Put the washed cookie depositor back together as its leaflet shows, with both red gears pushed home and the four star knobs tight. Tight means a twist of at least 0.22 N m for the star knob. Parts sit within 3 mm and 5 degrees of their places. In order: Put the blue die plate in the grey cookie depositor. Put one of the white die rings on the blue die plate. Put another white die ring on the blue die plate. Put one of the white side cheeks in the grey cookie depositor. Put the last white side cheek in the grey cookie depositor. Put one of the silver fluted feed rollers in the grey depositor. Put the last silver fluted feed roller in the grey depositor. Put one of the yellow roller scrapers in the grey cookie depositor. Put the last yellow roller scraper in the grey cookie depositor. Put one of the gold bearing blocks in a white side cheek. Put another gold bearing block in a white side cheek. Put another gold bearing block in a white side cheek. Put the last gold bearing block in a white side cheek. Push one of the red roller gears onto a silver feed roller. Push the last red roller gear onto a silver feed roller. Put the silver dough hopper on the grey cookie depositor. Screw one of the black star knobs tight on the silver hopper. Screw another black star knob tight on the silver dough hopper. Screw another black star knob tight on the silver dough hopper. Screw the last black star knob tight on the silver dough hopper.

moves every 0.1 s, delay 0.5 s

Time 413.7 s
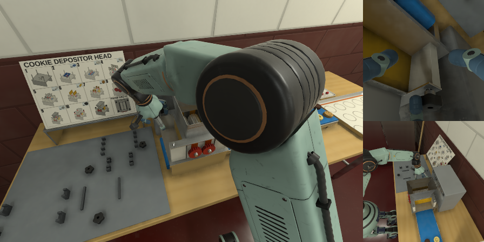C544 R474613365518594530446484583070t500458646i536521647m456511645e519525286

R513505510m485514505
R517503505m480512505
R518501497m478504504
R515501491m480497502
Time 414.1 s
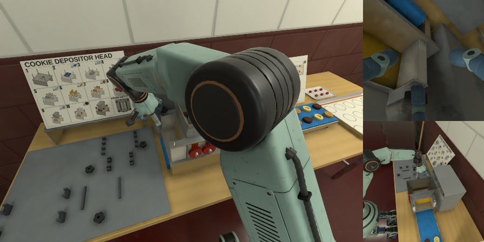C544 R471612369518594531446483583055t500458646i536521647m477508642e516528289

R509500487m487492501
R502499485m496490500
R496500486m503490500
R491500488m507490499
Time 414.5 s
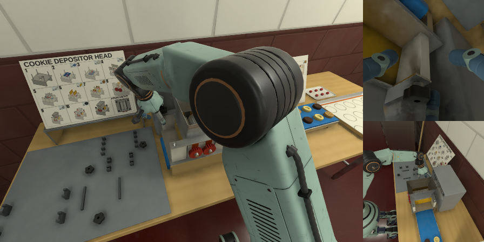C544 R476613372517594530445484582068t500458646i536521647m471533646e518528289

R486500492m512491499
R484500498m515492498
R485500505m518499499
R487501510m517505499
